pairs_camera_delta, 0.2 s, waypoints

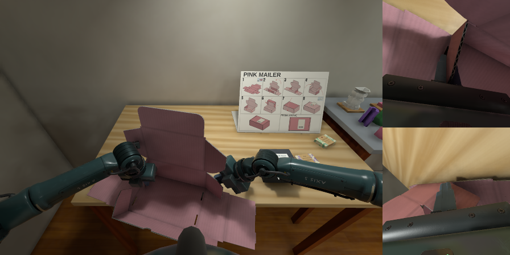R 74 191 592, -62 44 65, 61 80 3, 0. L -171 205 624, 2 61 79, 100 3 -5, 2. Base. Head 0 40. Camera 575, 0 -77 -64

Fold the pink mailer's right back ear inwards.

R: position x=-40 y=-4 z=+15 rotation rx=+7.3 ry=-2.5 rz=-6.7 | L: position x=+0 y=+10 z=+7 rotation rx=-1.0 ry=-1.0 rz=-0.7 grip=-2 | base forward=+0 left=+0 turn_left=+0.0 | head pan=+0.8 tilt=-0.1
